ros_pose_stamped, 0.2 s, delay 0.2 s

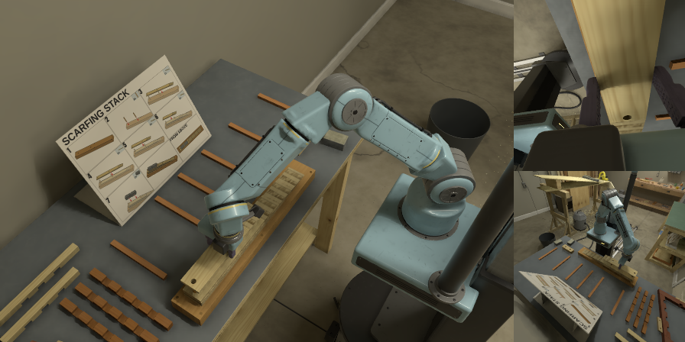R 417 444 119, 0 0 -100, 100 0 0, 54. Base. Camera 27 914 1167, 35 -53 -77, -83 -55 0
pose: {position: {x: 0.4172, y: 0.4440, z: 0.1188}, orientation: {x: 0.707, y: 0.707, z: 0.002, w: 0.000}}
gripper: {position: 0.0537}
base: {forward: 0.0000, left: 0.0000, turn_left: 0.000}

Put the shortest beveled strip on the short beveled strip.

pose: {position: {x: 0.4167, y: 0.4436, z: 0.1092}, orientation: {x: 0.707, y: 0.707, z: 0.002, w: 0.001}}
gripper: {position: 0.0410}
